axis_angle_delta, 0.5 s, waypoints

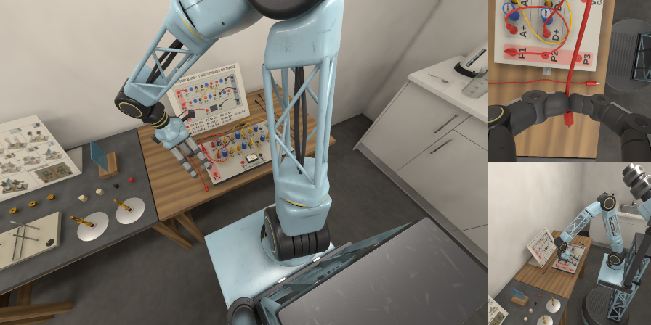R 499 169 214, -4 -31 -95, -100 -7 6, 0, tips 0 -13 159, 30 126 156, 0 7 161, -30 121 160. Base. Camera 4 173 789, 51 -24 -83, -43 -90 0

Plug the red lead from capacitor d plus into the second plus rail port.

position: 7.5 -6.2 -0.5; rotation: -0.73 -0.20 0.65 36.6; thumb: 0.0 0.8 -0.5; index: 0.0 0.2 -0.2; middle: 0.0 -1.3 -0.8; ring: 0.0 0.5 -0.5
base: 0.0 0.0 0.0
